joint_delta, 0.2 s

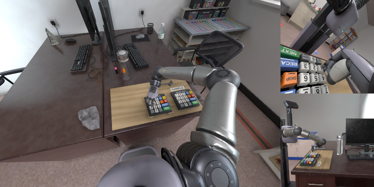R joints 106 47 50 90 154 91 62, 365 -146 65, -33 13 -94, -75 57 34, 0, tips 18 37 67, 15 39 104, 5 36 62, -8 34 56. Torso joints 670. Base. Camera 121 -17 572, 56 -13 -82, -22 -97 0

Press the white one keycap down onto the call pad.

R468486495484493481479500t501500500i500502501m500500500r500500500 B500500500
